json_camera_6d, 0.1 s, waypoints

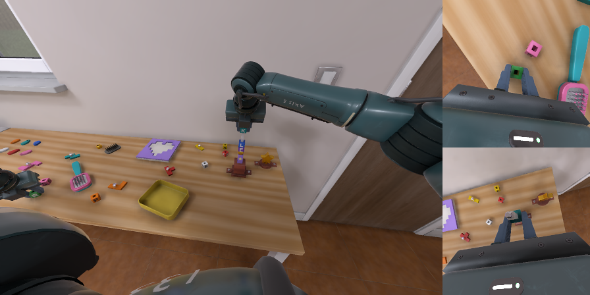R 79 -70 522, 9 38 92, 99 7 -13, 23. L -714 171 562, -30 48 82, 78 -38 50, 23. Base. Head 16 38. Camera 497, 0 -79 -61
{"right": {"position": [0.079, -0.070, 0.522], "rotation": [0.117, -0.924, 0.365, 0.989, 0.075, -0.128], "gripper": 0.023}, "left": {"position": [-0.714, 0.171, 0.562], "rotation": [-0.555, -0.789, 0.264, 0.777, -0.380, 0.502], "gripper": 0.023}, "base": [0.000, 0.000, 0.000], "head": [0.279, 0.656]}

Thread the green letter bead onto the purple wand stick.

{"right": {"position": [0.079, -0.056, 0.533], "rotation": [0.115, -0.930, 0.350, 0.990, 0.080, -0.113], "gripper": 0.019}, "left": {"position": [-0.713, 0.171, 0.562], "rotation": [-0.564, -0.783, 0.261, 0.771, -0.388, 0.505], "gripper": 0.019}, "base": [0.000, 0.000, 0.000], "head": [0.274, 0.655]}
